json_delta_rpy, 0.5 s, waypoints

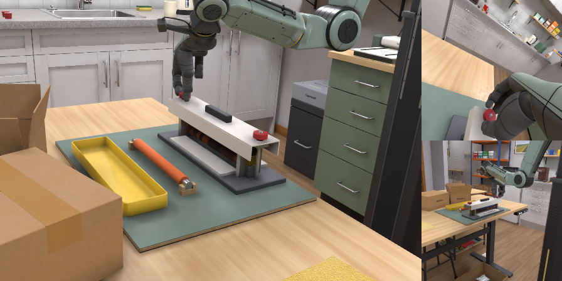R 568 -1 129, 2 0 -100, 5 -100 0, 26, tips 20 34 149, 31 79 149, 8 78 150, -13 49 79. Base. Camera 714 1079 421, -19 -91 -36, -98 18 5

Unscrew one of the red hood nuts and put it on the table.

{"arm": {"position": {"x": -1.2, "y": -0.5, "z": -0.3}, "rotation": {"roll": 0.1, "pitch": 1.0, "yaw": -1.7}, "grip": 0.05, "thumb": {"thumb_x": 1.0, "thumb_y": 17.2, "thumb_z": -4.8}, "index": {"index_x": -1.1, "index_y": -7.3, "index_z": -1.5}, "middle": {"middle_x": 0.1, "middle_y": -8.0, "middle_z": -2.6}, "ring": {"ring_x": 0.0, "ring_y": 0.0, "ring_z": -4.0}}}
